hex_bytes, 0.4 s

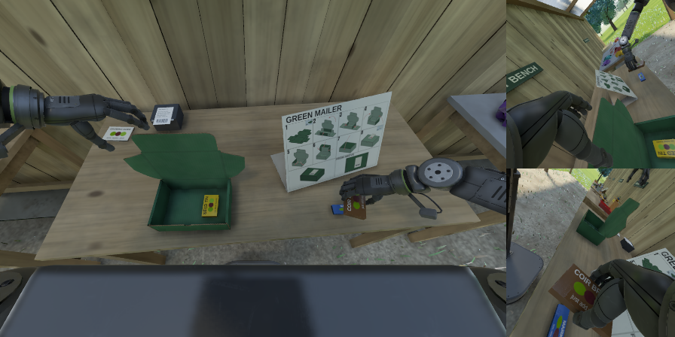R 313 511 208, 0 100 0, -96 0 27, 54, tips 13 8 104, 17 74 105, 3 74 105, -11 74 102, -23 71 92. L -267 282 258, 25 96 15, -83 29 -48, 74, tips 13 4 104, 18 -83 106, 3 -83 105, -11 -83 102, -23 -82 89. Base. Head 0 58. Camera 1475, 0 85 53, 100 0 0

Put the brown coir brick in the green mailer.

8058077FC8008008008307F77F08028118068008008008007F18008008008008007FE80A7FF80080080013F800800800800800800800800800800800800800800800744E0F6CD800800
